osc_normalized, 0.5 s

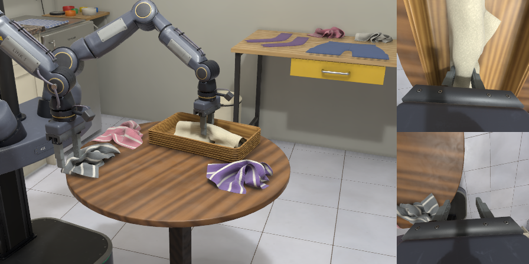R 399 -200 132, 0 0 -100, 5 -100 0, 62. L 558 356 40, 0 -1 -100, -12 -99 1, 34. Camera 1275 -1134 731, -42 82 -39, 89 45 0

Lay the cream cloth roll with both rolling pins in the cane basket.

[0.000, 0.000, 0.000, 0.000, 0.000, 0.000, -0.12, 0.001, -0.001, 0.057, 0.004, -0.003, 0.008, 0.56]
